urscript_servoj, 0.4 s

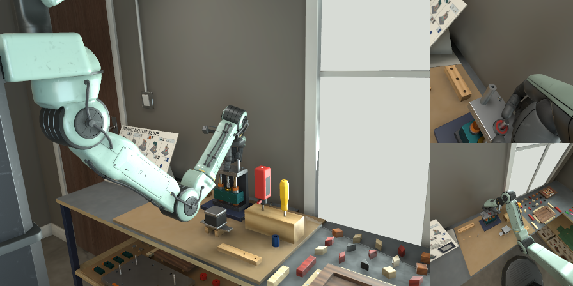R joints -5 38 96 24 -102 -17, 699 160 181, -8 10 -99, 80 60 -1, 18, tips 22 29 129, 23 81 131, 8 52 84, -13 49 74. Torso joints 585. Base. Camera -233 -786 641, 66 71 -26, 72 -69 -6
servoj([-0.0874, 0.6578, 1.6686, 0.4244, -1.7880, -0.3040])
rq_move(215)
set_thumb([0.022, 0.029, 0.129])
set_index([0.023, 0.081, 0.131])
set_middle([0.008, 0.052, 0.084])
set_ring([-0.013, 0.049, 0.074])
set_torso([0.585])
set_base([0.000, 0.000, 0.0000])

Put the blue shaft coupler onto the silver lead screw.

servoj([-0.0874, 0.6621, 1.6706, 0.4248, -1.7936, -0.3014])
rq_move(212)
set_thumb([0.022, 0.029, 0.128])
set_index([0.022, 0.084, 0.130])
set_middle([0.008, 0.052, 0.090])
set_ring([-0.014, 0.048, 0.079])
